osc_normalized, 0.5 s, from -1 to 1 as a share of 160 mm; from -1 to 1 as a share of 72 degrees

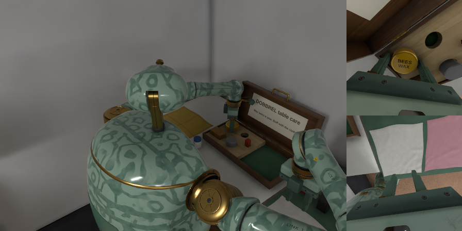R 314 -323 214, 0 -1 -100, 0 -100 1, 40. L 645 207 44, -1 1 -100, -79 -61 0, 73. Base. Camera -289 -575 923, 49 67 -56, 77 -63 -7

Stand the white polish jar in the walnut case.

[0.000, 0.000, 0.000, 0.000, 0.000, 0.000, 0.27, -0.176, 0.037, 0.244, 0.000, 0.000, 0.000, -0.27, 0.000, 0.000, 0.000]
